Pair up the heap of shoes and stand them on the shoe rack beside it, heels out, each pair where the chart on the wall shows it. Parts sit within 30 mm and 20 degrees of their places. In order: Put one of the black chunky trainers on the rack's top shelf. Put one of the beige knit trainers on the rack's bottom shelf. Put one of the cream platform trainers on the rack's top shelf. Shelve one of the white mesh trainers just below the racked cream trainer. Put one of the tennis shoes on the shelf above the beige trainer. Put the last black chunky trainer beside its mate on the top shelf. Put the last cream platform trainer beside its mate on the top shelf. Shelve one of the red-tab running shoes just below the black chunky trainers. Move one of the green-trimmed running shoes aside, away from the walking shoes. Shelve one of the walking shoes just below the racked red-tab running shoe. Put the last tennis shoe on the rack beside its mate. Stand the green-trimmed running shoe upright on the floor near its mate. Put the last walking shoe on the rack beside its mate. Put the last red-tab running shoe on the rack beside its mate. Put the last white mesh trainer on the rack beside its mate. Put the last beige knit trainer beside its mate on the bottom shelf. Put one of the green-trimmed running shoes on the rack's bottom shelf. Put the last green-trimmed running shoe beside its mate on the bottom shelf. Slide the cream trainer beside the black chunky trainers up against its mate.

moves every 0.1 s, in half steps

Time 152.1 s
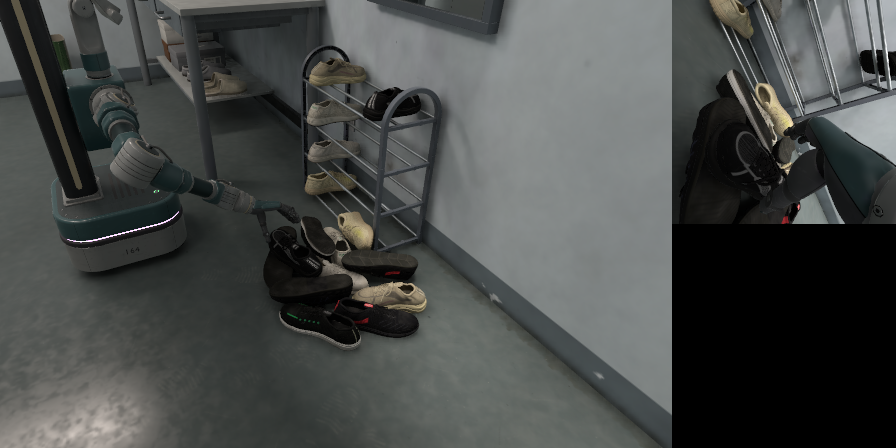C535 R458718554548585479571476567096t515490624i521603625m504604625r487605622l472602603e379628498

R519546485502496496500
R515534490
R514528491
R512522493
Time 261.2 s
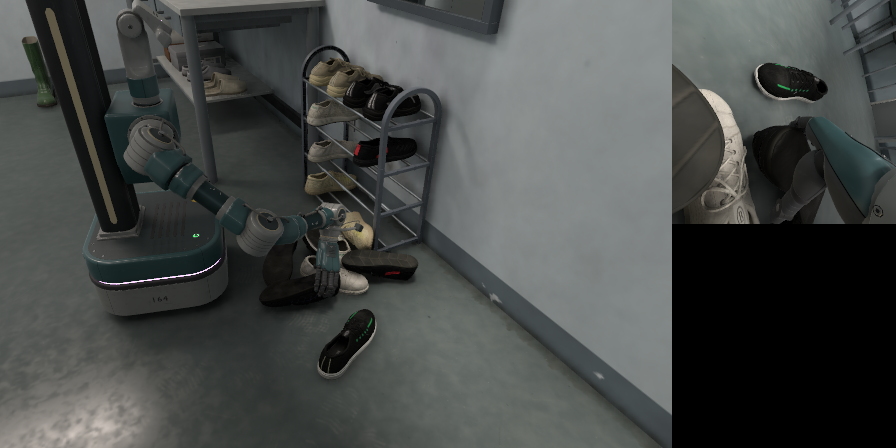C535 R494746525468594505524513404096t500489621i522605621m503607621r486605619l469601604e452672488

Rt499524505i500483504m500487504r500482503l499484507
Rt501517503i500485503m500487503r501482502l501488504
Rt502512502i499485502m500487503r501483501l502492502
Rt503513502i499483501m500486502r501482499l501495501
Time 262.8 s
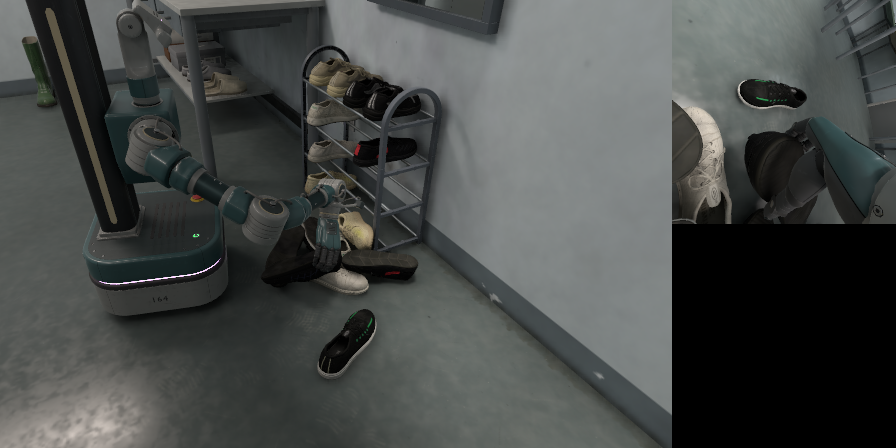C535 R494723525469595505525513404079t508487622i521581625m503580625r487576621l472577610e457657482

R499470498
hold
hold
R491488489514484489500e488472450
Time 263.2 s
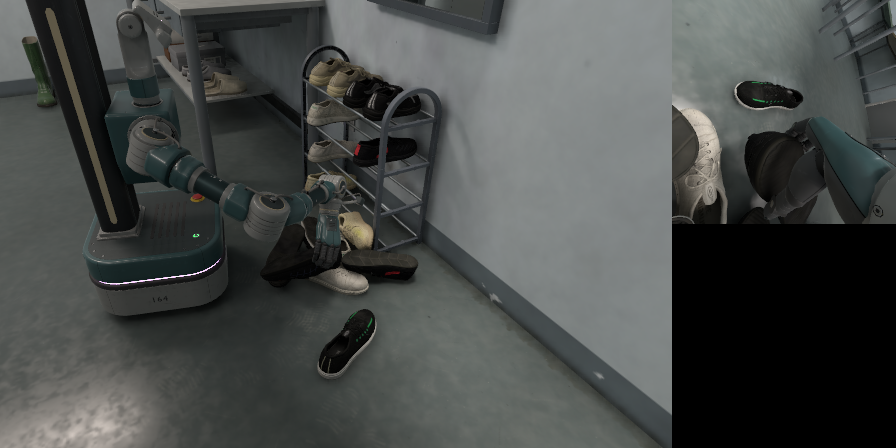C535 R493721525468595504524513404079t508487622i521581625m503580625r487576621l472577610e458654481

R478480476530468476500e466460401
R469472458536460471500e440462371
R461472449537460470500e412472363
R460468437537460470500
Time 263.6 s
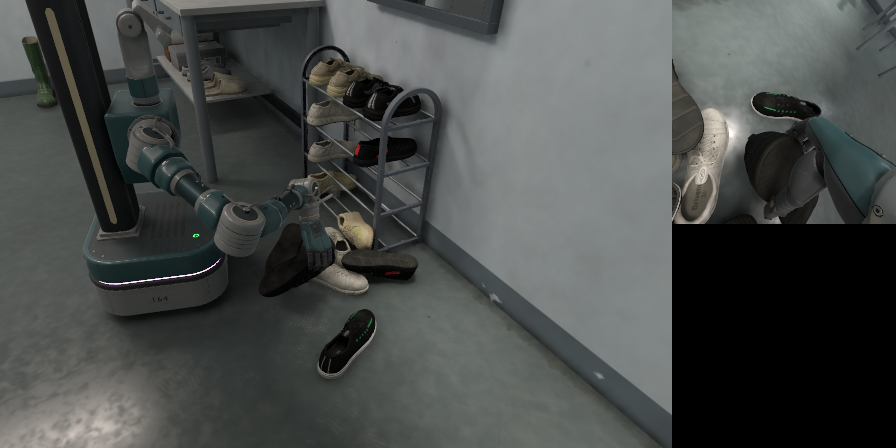C535 R487716517487596523555526421079t509487622i521581625m503580625r487576621l472577610e447647457

R457468432537460470500
R458466429537458470500
R457466427537458470500
R459464430536460468500
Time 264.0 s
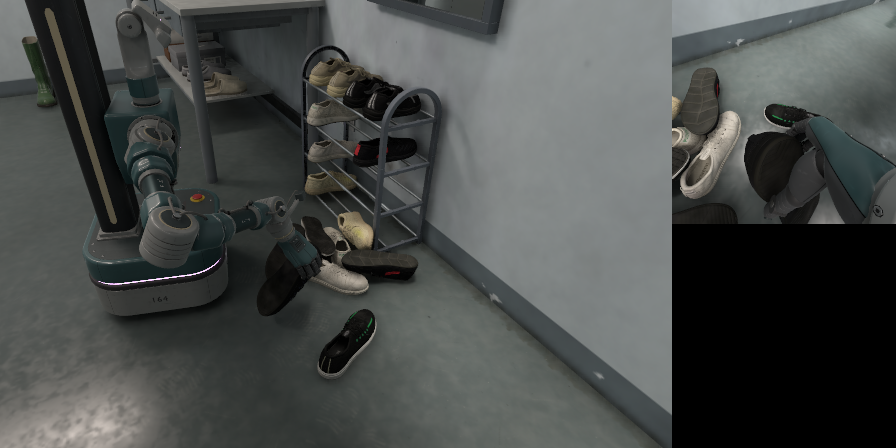C535 R479709503499589546582527449079t508487622i521581625m503580625r487576621l472577610e417635433

R464466436536460468500
R471468449534462472500
R479472461534466475500
R486478473526474479500
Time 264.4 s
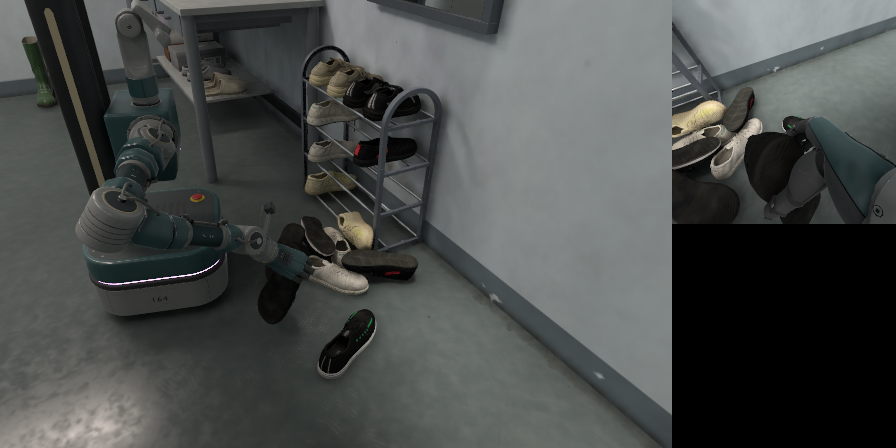C535 R473702495501575566596518479079t508487622i521581625m503580625r487576621l472577610e395621426

R493486485516484487500
R499492496509492492500
R502496496506496495500e520470509
R501494494505498493500e530462512
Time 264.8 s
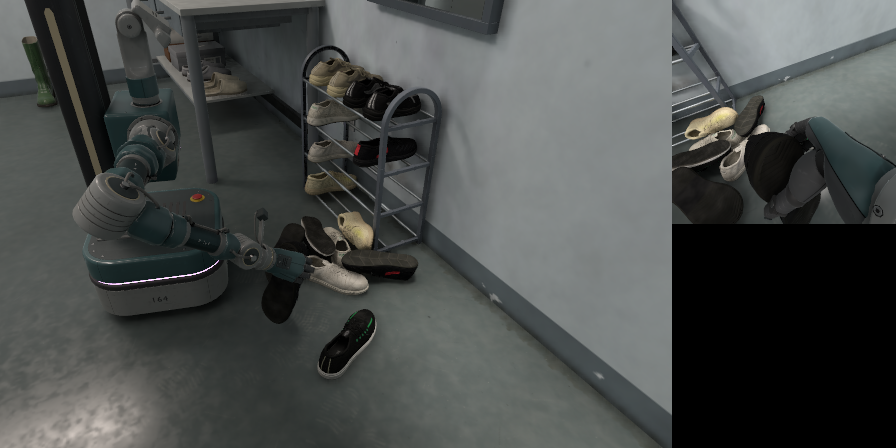C535 R473700493502571570598512486079t508487622i521581625m503580625r487576621l472577610e396614427

R497494497505496496500
R500494503506494495500e538464515
R498496507506492495500
R498496504506494495500
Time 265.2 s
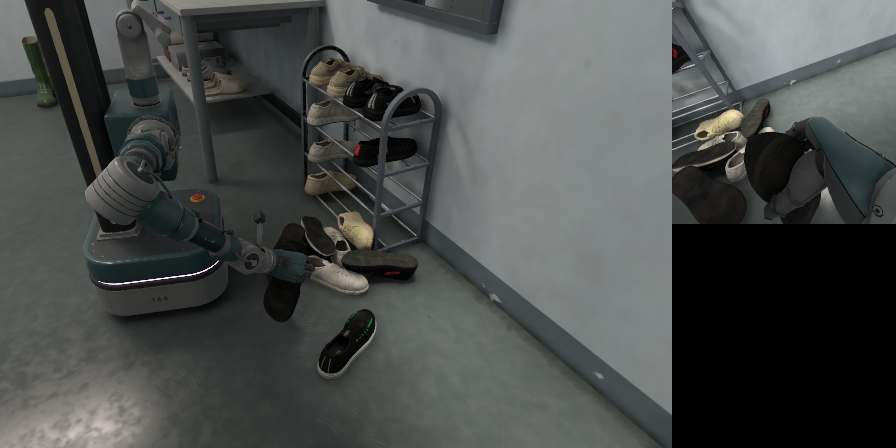C535 R473699494501568573599509491079t508486622i521581625m503580625r487576621l472577610e402607430

R498494501506494495500
R499494498505494496500
R499494498505494496500
R500492503508492494500
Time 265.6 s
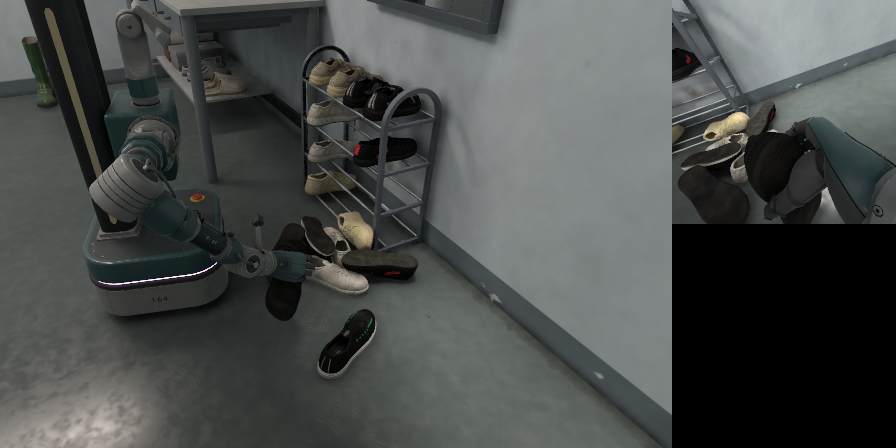C535 R473698494500565576600505496079t508486622i521581625m503580625r487576621l472577610e404606430

R511490517516482485500
R520490535525472477500
R518518532523476481500
R507552515514486489500
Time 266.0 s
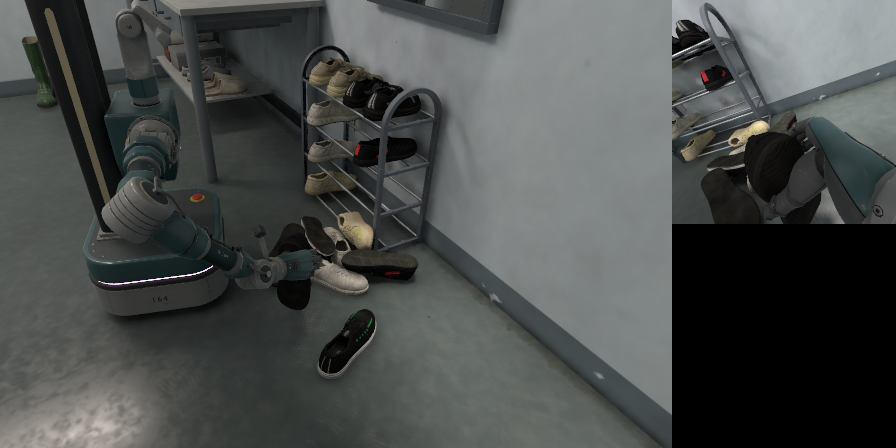C535 R477700500494554584599492512079t508486622i521580625m503580625r487576621l472577610e407617429

R496560480521496491500
R487548449535500490500
R478540425544502488500
R473538419550502485500
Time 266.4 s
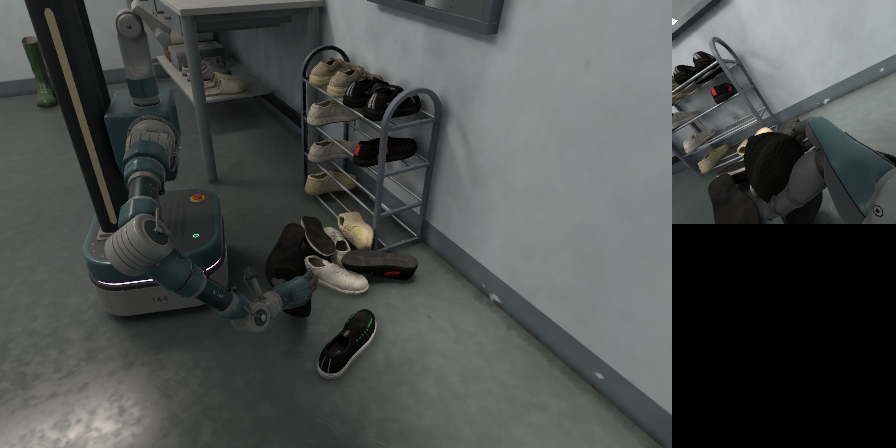C535 R474709488497531595598480509079t508486621i521580625m503580625r487576620l472577610e404637428

R473546422553500486500e462644526
R477554431551500487500e470660545
R480560444545500489500e489652563
R485560456538500490500
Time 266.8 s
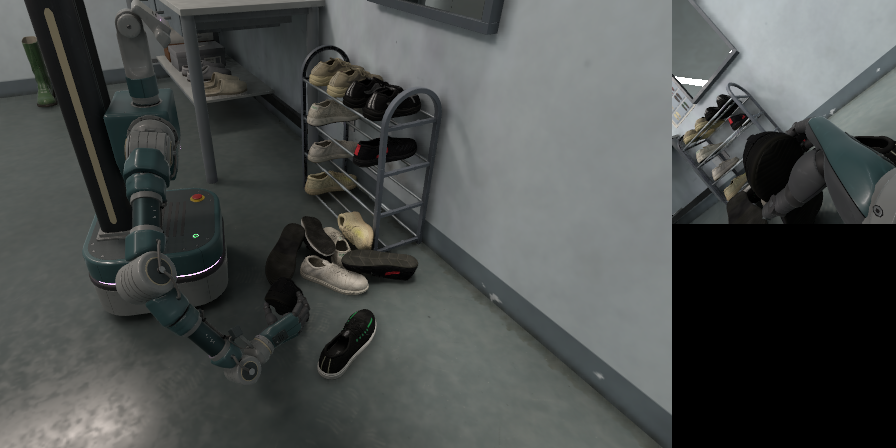C535 R470718473499497600595468500079t511486622i521580625m504580625r487576620l472577610e398666436

R485562469529502492500
R485562479518506493500
R487554477497514493500
R486550473476522496500
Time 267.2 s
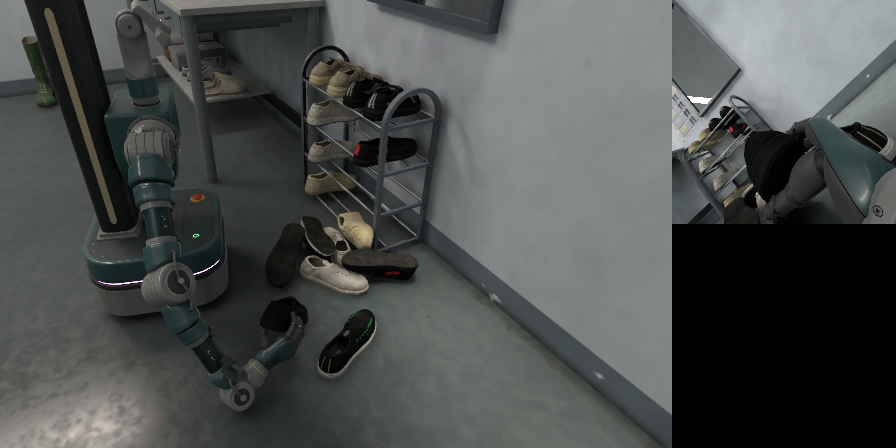C535 R467730466506491599592463491078t509486622i521580624m504579625r487575620l473577610e402684451

R486550476465528498500
R486550480462532500500
R489550483461532503500
R491548486464530503500t503520502l500498499
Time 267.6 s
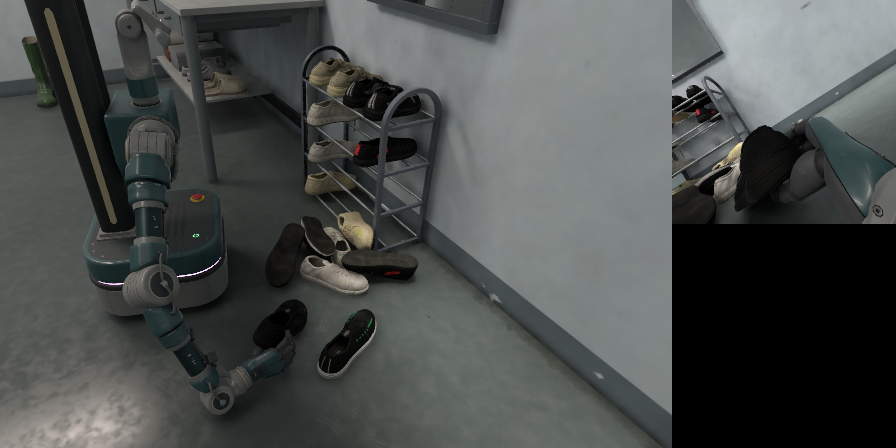C535 R465741462525512596590460481050t505507625i521574624m504569622r488567618l473577610e394682446

R494544492465528505500t507510501i499490498m500498500
R495540497468528508500t508502500i499492498
R496536498471528508500t505508499
R496536501473526509500
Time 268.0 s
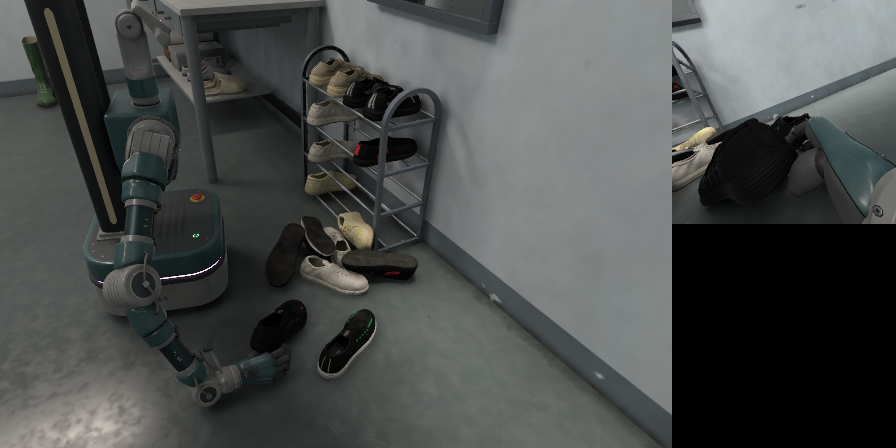C535 R464752460544536582587459471031t514520625i519564622m504567622r488566618l473575609e385679443

R497522503482516507500
R498508501
hold
hold
Rt499500500i501498501m500500501r500499501l500502500
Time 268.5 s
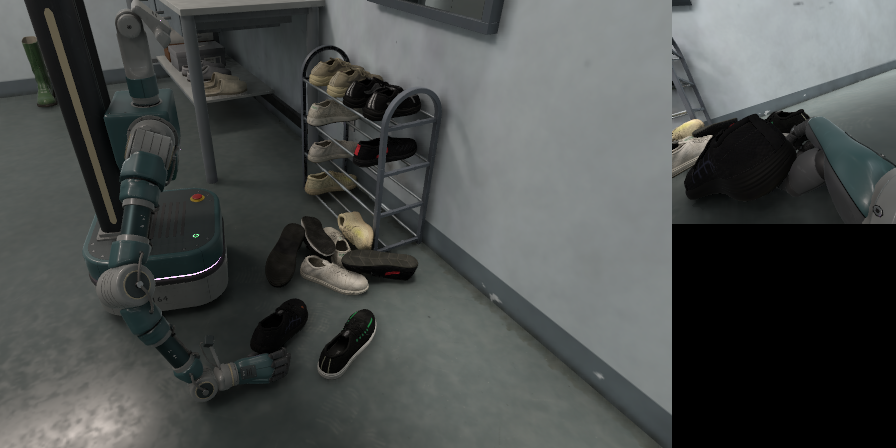C535 R464754460547541578586460469027t514523625i519564622m504567622r488566618l473575609e382678442

Rt494483499i502513503m500516503r500515503l503502501
Rt492473499i501518503m500518504r500517503l503511499
Rt492471497i500518502m500518503r500518502l502511499
Rt495478496i500513501m500518500r500518500l500511498
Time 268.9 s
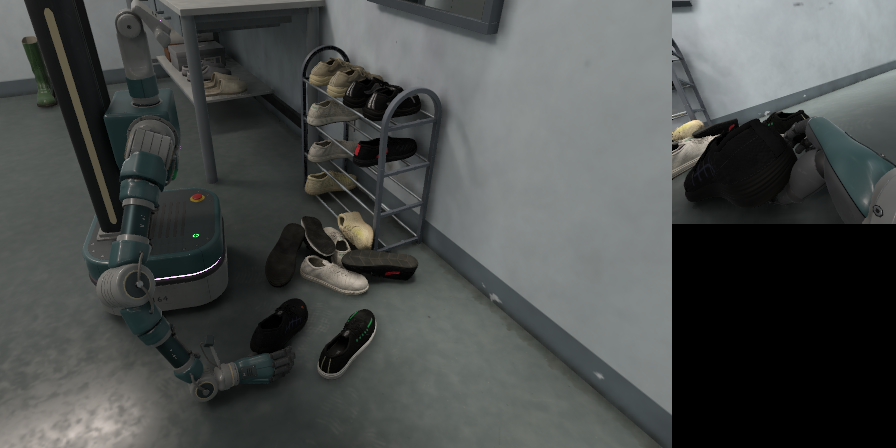C535 R465753460547541578586459469070t508500625i521582625m504588627r488585622l475586608e382678442

Rt495481495i500509501m500516499r500516500l499507499
Rt495484494i500507500r500512499l499506499
Rt493485492i500506500m500504499r500507500l499505499
Rt491487491i500506500l499506498
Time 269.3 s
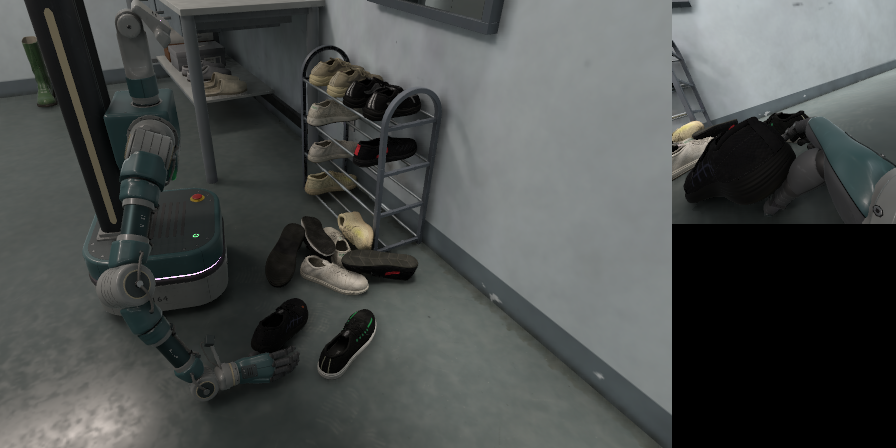C535 R465753460547541578586460469093t509488622i521593626m504601626r488601622l474594607e382677442

Rt492486491l498506498
Rt494486492i500504500l499505498
Ri500505500
Ri500505499l500501499
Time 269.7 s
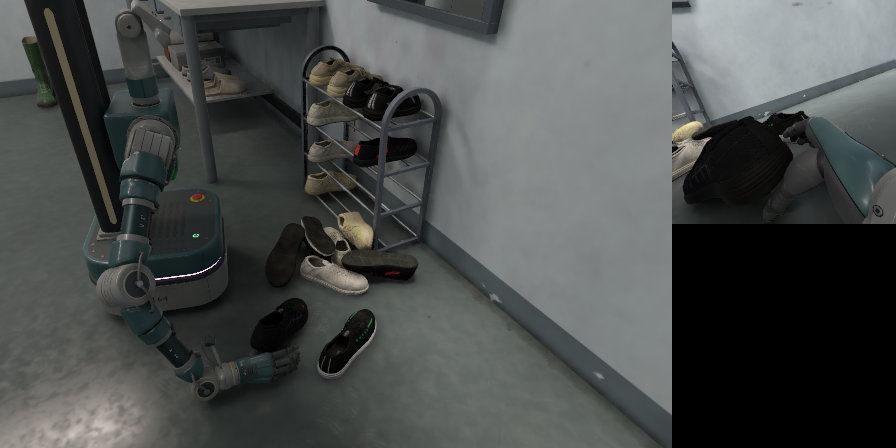C535 R465753460548541578586460468096t509485620i521600626m504601625r488602622l472600604e382677442

R490504498t499499501i500507498m500506500r500505500l499505497
R477494475t507502502i500508497m500508499r500507499l499506496
R465478451t505502501m500506499l499507496
R466458432501494502500t506501500l500504498
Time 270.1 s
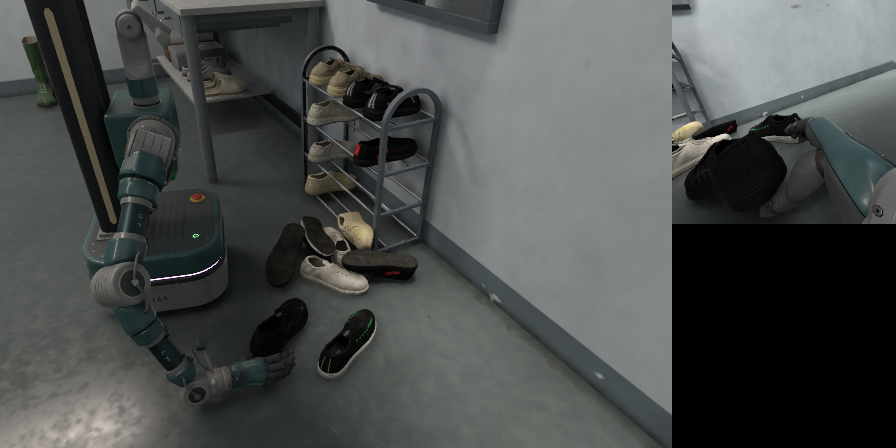C535 R460750453547541578586460469096t514487622i521608623m504608625r488608621l472604602e381674440

R475448430502484506500l500504498
R503432441504466515500t504500500l500502499
R535420454503452523500t500499500
R563414460493448529500t498499500
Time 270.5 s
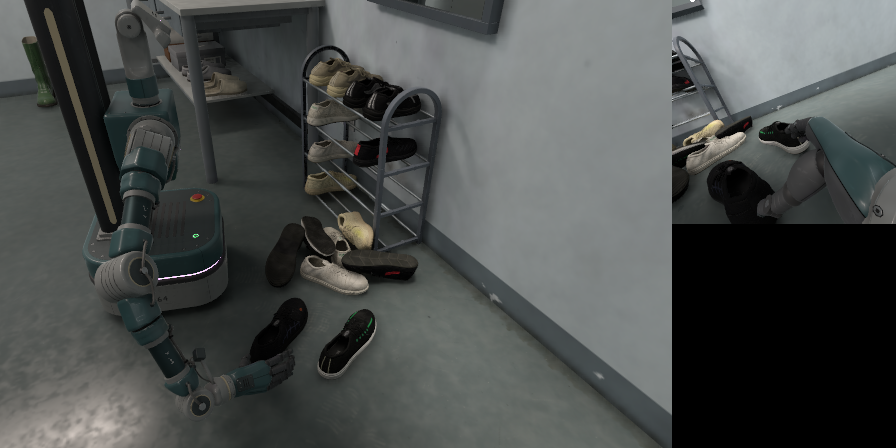C535 R462736442519544588596472493096t517486622i521608623m504608624r488609621l472606601e389663433

R578416463480454529500
R593422466470466527500
R603432468464478522500
R611438469458490518500
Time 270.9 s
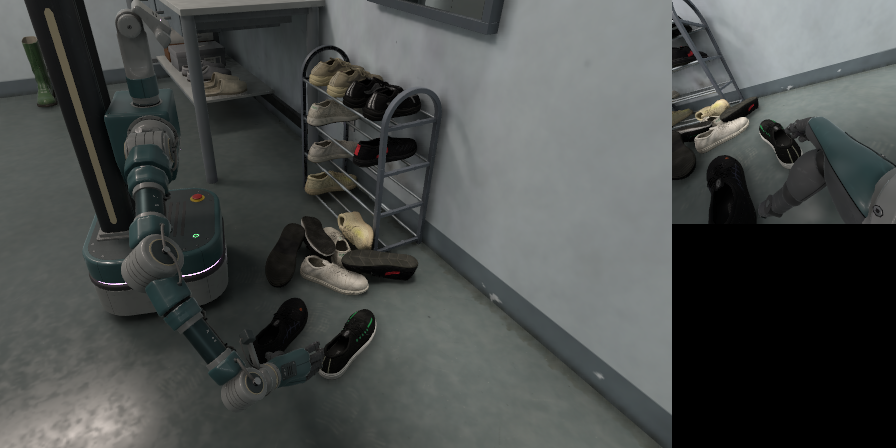C535 R480721435491563577598492518096t515486622i521608623m504609624r488609621l472606601e406652432

R619442473454502514500
R622444476449514507500
R620448480448526503500
R601456485451538496500
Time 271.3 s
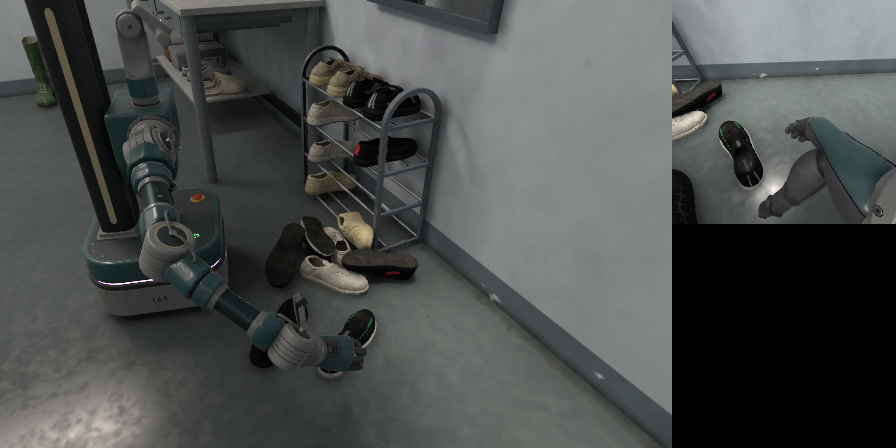C535 R504711428494585552600504505096t515486622i521608623m504609624r488609621l472606601e414644433

R573468495457546491500
R541478503470538488500
hold
hold
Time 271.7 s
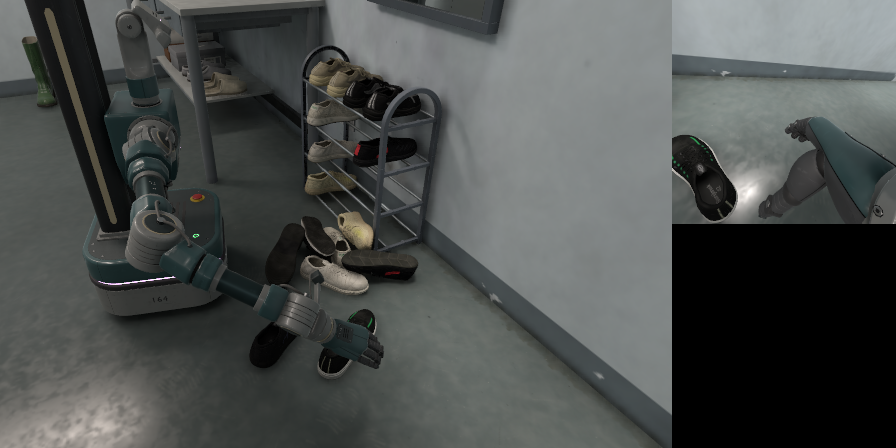C535 R512708427507593536599498484096t515486622i521608623m504609624r488609621l472606601e411636430

hold
hold
R500498503
B500501500
B499507497
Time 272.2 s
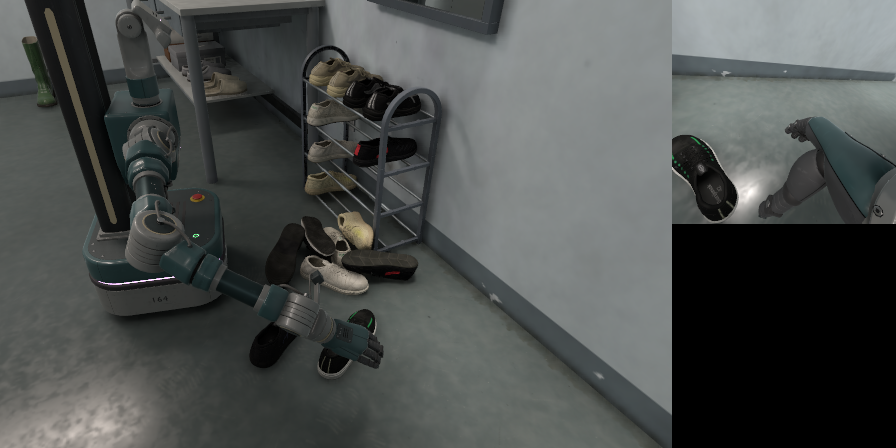C535 R512709427508593537599498484096t515486622i521608623m504609624r488609621l472606601e410636430

B496517492
R498496501499502498500 B494530485
B491542480
R498498501500500500500 B490551476
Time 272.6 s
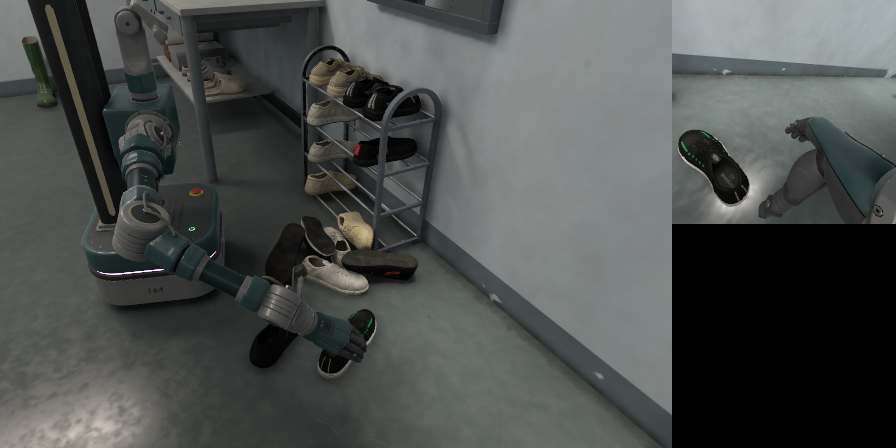C535 R501709433510593536598498479096t515486622i521608623m504609624r488609621l472606601e401635438

B489558473
B488563470
B488566468
B488566468
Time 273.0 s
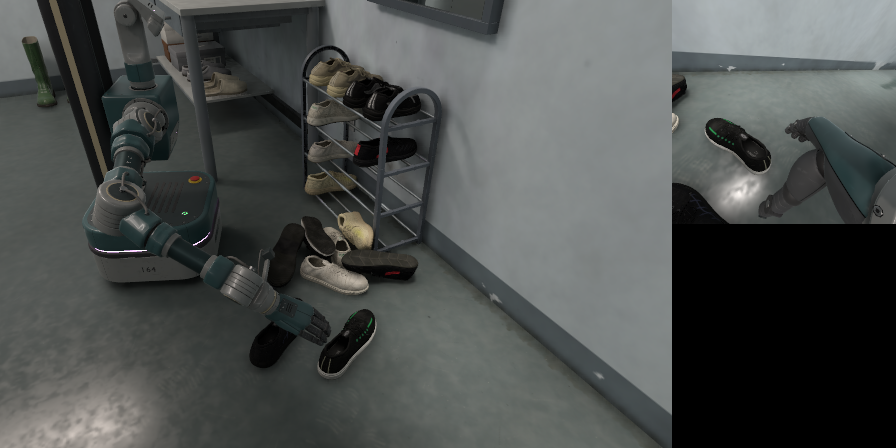C535 R479708446513593535596498471096t515486622i521608623m504609624r488609621l472606601e382635460

B488564469
B488560472
B489554474
B491546478
